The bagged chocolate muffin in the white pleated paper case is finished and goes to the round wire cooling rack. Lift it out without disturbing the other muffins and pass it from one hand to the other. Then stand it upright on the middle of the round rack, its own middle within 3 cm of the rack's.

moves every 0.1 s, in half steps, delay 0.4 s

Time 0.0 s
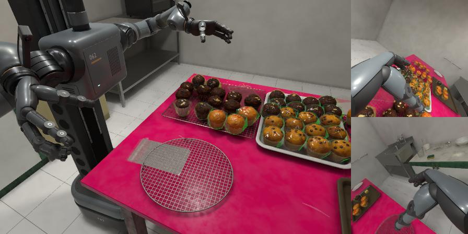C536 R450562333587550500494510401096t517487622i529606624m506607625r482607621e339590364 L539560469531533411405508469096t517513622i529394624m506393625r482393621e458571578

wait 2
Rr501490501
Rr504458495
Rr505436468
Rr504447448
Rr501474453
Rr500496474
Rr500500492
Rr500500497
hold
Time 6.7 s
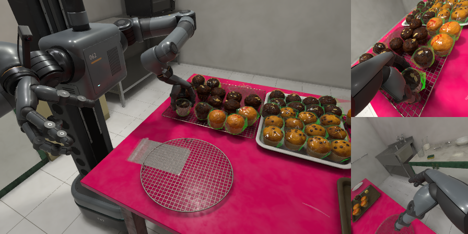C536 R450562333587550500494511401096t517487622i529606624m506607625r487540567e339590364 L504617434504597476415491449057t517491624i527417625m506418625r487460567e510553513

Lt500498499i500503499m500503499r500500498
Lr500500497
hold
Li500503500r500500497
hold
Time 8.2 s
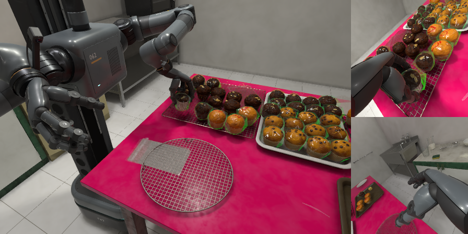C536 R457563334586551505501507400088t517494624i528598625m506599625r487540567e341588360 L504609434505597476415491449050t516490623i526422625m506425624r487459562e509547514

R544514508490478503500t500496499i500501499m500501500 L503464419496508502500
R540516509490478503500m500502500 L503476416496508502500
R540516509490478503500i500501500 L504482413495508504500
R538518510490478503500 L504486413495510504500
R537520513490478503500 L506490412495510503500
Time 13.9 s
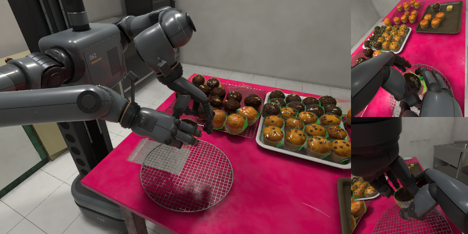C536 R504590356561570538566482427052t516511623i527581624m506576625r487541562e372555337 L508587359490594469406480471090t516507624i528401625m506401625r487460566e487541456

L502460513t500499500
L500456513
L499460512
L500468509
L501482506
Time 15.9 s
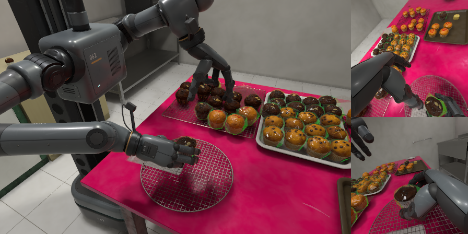C536 R504609357567558547567481428051t516511623i527581624m506576625r487541562e371568336 L522571372490594469407480471090t517506623i528400625m506400625r487460566e494534467

R500522500
R500514500
R500506500
hold
hold
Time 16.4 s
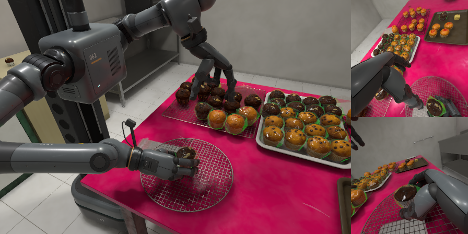C536 R504619358568553550567481428051t516511623i527581624m506576625r487541562e370579338 L523571373490594469407480471090t517506623i528400625m506400625r487460566e495534468

hold
hold
hold
hold
hold
hold
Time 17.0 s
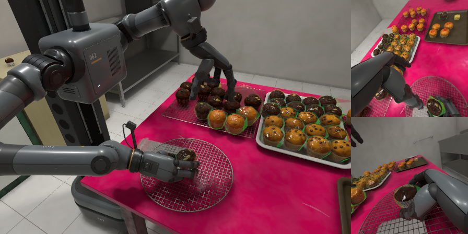C536 R504620358568554549567481428051t516511623i527581624m506576625r487541562e370580338 L523571373490594469407480471090t517506623i528400625m506400625r487460566e495534468

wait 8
R497498499t501504500
Rt501499501i500502501m500504500r500499501
R497498499t500490501i501512501m500515500r500499503
R497498499t500485500i502517500m500522500r500499504
R496498497t500486499i501515499m500520499
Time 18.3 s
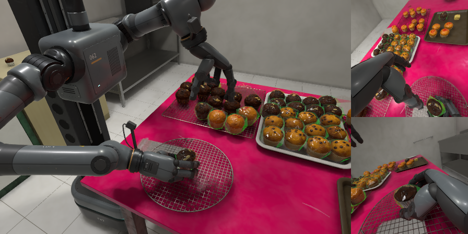C536 R504620358568554549567481428051t516511623i527581624m506576625r487541562e370580338 L523571373490594469407480471090t517506623i528400625m506400625r487460566e495534468

hold
R499500498t500496500i500503500m500504500
R496500497
R493496495t500501500
R487492491
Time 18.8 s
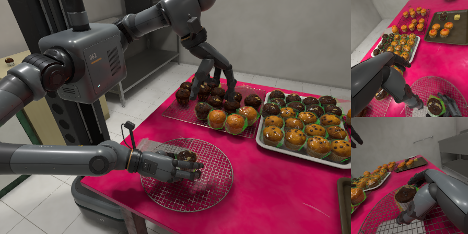C536 R503620357568554549567481428087t516495624i528599625m506598625r487540566e370579338 L523571373490594469407480471090t517506623i528400625m506400625r487460566e495534468

R480488486
R472480483500502500500
R464468482500504500500
R458456483500508500500
R454446489500516500500
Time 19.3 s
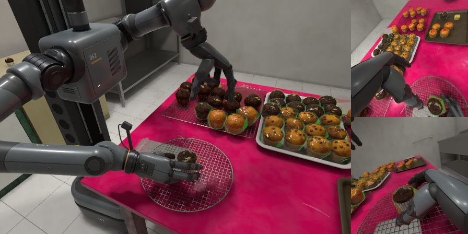C536 R501618355568554549567480428090t517494623i528600625m506600625r487540566e368576338 L523571373490594469407480471090t517506623i528400625m506400625r487460566e495534468

R454440493500522500500
R460442495500522500500e442526540
R468450498500516500500
R478462500499512498500
R487476502
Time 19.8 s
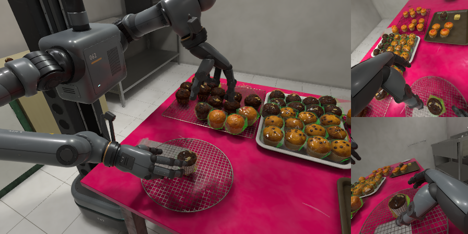C536 R491607351573554543560481422090t517494623i528600625m506600625r487540566e357568342 L523571373490594469407480471090t517506623i528400625m506400625r487460566e495534468

R494488501500502500500
hold
hold
hold
hold
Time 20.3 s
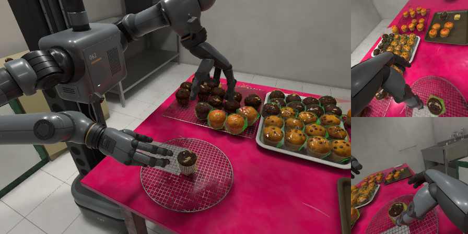C536 R484597350577554534551480416090t517494623i528600625m506600625r487540566e347573350 L523571373490594469407480471090t517506623i528400625m506400625r487460566e495534468

hold
hold
hold
hold
hold
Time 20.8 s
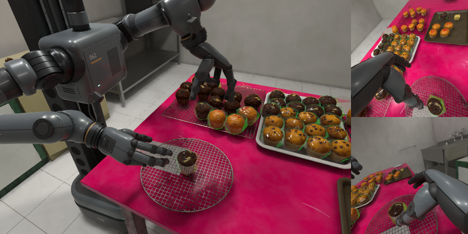C536 R484597350577554534551480416090t517494623i528600625m506600625r487540566e346572351 L523571373490594469407480471090t517506623i528400625m506400625r487460566e495534468

hold
hold
hold
hold
hold
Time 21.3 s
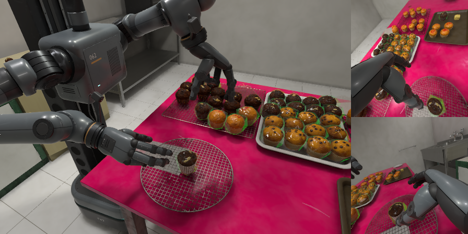C536 R484597350577554534551480416090t517494623i528600625m506600625r487540566e346572351 L523571373490594469407480471090t517506623i528400625m506400625r487460566e495534468

done
